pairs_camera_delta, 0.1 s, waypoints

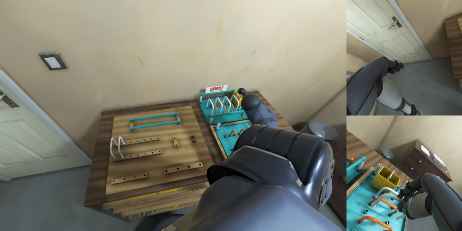R 439 36 720, 17 63 76, 97 -26 0, 5, tips 15 36 125, 24 56 126, 6 56 125, -10 37 63, -21 40 56. L -464 240 227, 0 66 75, 66 56 -49, 96, tips 15 12 123, 21 -106 124, 4 -106 125, -13 -107 122, -28 -104 102. Base. Head -41 49. Camera 758, 0 -66 -75

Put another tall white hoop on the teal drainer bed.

R: position x=-1 y=+23 z=+24 rotation rx=+0.0 ry=+0.0 rz=-0.1 grip=-5 thumb thumb_x=+0 thumb_y=+2 thumb_z=+0 index index_x=+0 index_y=-1 index_z=+0 middle middle_x=+0 middle_y=-1 middle_z=-1 ring ring_x=+0 ring_y=+1 ring_z=+0 little little_x=+0 little_y=+0 little_z=+1 | L: position x=+0 y=-1 z=-1 | base forward=+0 left=+0 turn_left=+0.0 | head pan=+0.3 tilt=+0.0
